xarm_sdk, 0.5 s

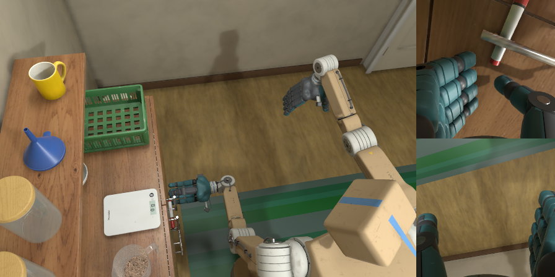R 730 -159 889, 1 -1 -100, 26 97 -1, 156, tips 0 -96 181, 43 93 184, 14 93 184, -14 93 184, -43 93 184. L 519 508 598, 2 100 -5, -35 6 93, 28, tips 0 28 180, 43 -25 184, 14 -25 184, -14 -25 184, -43 -25 184. Camera -83 509 2039, 52 -13 -84, -18 -98 4
right.set_servo_cartesian([730.4, -158.5, 888.5, -179.3, 0.8, 165.1])
right.set_gripper_position(850)
right.move_thumb(0.0, -95.9, 180.6)
right.move_index(42.7, 92.9, 183.6)
right.move_middle(14.2, 92.9, 183.6)
right.move_ring(-14.2, 92.9, 183.6)
right.move_little(-42.7, 92.9, 183.6)
left.set_servo_cartesian([519.2, 507.8, 597.9, 93.2, 20.7, 179.8])
left.set_gripper_position(150)
left.move_thumb(0.0, 28.0, 180.0)
left.move_index(42.7, -25.4, 183.9)
left.move_middle(14.2, -25.4, 183.9)
left.move_ring(-14.2, -25.4, 183.9)
left.move_little(-42.7, -25.4, 183.9)

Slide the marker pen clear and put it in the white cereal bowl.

right.set_servo_cartesian([730.5, -158.4, 888.4, -179.4, 0.8, 165.1])
right.move_thumb(0.0, -95.8, 180.6)
right.move_index(42.7, 92.8, 183.7)
right.move_middle(14.2, 92.8, 183.7)
right.move_ring(-14.2, 92.8, 183.7)
right.move_little(-42.7, 92.8, 183.7)
left.set_servo_cartesian([491.7, 519.3, 600.2, 93.2, 20.7, 179.8])
left.set_gripper_position(152)
left.move_thumb(0.0, 27.8, 180.5)
left.move_index(42.7, -25.6, 184.2)
left.move_middle(14.2, -25.6, 184.2)
left.move_ring(-14.2, -25.6, 184.2)
left.move_little(-42.7, -25.6, 184.2)
